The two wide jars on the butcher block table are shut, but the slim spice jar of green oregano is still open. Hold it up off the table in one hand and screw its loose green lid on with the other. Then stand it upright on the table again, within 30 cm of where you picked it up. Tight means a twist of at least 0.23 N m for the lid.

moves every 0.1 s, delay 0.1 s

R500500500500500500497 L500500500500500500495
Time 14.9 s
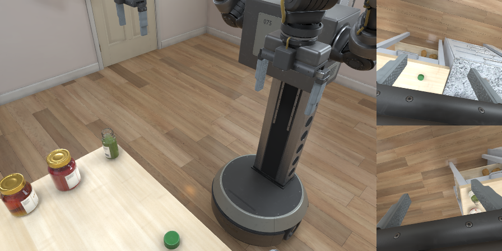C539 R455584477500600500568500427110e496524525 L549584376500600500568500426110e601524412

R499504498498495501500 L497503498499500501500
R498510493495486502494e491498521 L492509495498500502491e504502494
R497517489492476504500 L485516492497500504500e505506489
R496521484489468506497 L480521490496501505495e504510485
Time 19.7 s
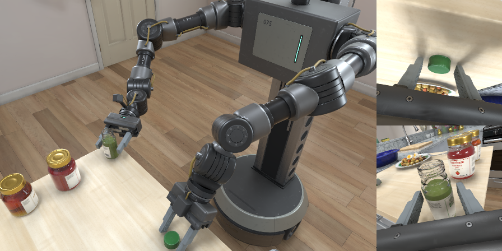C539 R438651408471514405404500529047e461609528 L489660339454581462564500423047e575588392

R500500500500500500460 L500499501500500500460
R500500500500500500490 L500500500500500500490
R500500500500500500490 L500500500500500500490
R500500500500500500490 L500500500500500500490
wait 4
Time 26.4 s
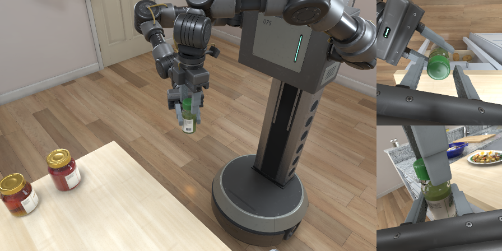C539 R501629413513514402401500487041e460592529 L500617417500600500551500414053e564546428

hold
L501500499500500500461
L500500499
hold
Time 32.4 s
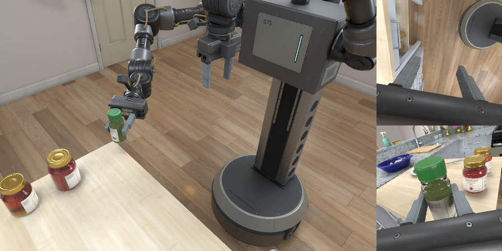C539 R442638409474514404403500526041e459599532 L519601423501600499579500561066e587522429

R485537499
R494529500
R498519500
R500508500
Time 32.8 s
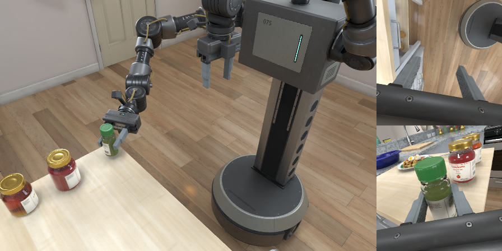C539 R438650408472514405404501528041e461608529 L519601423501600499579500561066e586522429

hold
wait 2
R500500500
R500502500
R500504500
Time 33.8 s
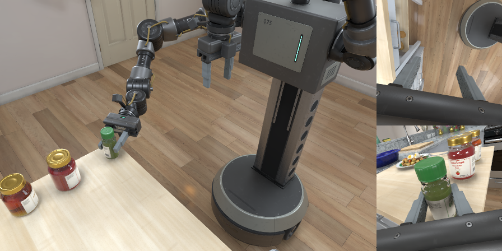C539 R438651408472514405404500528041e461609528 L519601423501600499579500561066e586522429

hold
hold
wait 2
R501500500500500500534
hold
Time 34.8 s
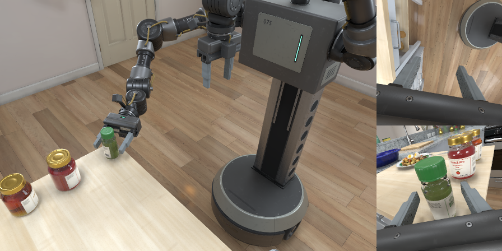C539 R438651408472514405404500528075e461609528 L519601423501600499579500561066e586522429

R501499504
R504497514
R507495526
R511492538
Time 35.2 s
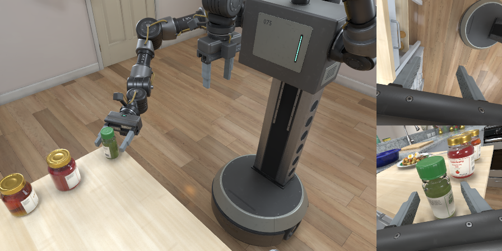C539 R439650413472514405404500529075e459608533 L519601423501600499579500561066e586522429

R513488544
R514481544
R513476541e493478542
R511475533
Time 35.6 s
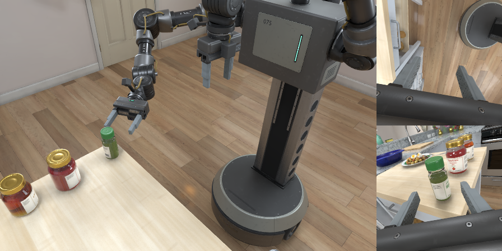C539 R444644430472514405404500529075e456602550 L519601423501600499579500561066e586522429

R508479523
R505488512
R501495504
hold
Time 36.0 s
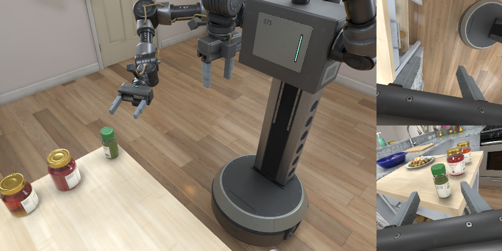C539 R446639436472514405404500528075e455598557 L519601423501600499579500561066e586522429

hold
hold
hold
hold
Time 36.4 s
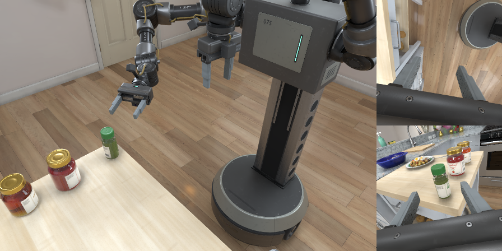C539 R446639436472514405404500528075e455598556 L519601423501600499579500561066e586522429

hold
hold
hold
hold
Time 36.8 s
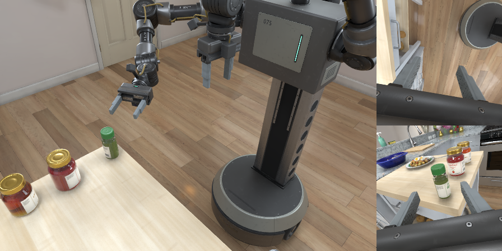C539 R446639436472514405404500528075e455598556 L519601423501600499579500561066e586522429

hold
hold
hold
hold
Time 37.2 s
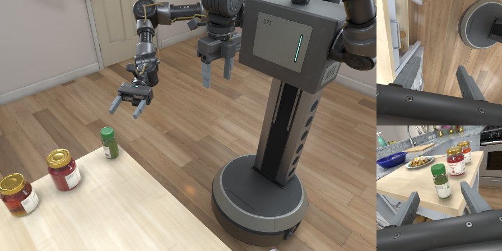C539 R446639436472514405404500528075e455598556 L519601423501600499579500561066e586522429

done
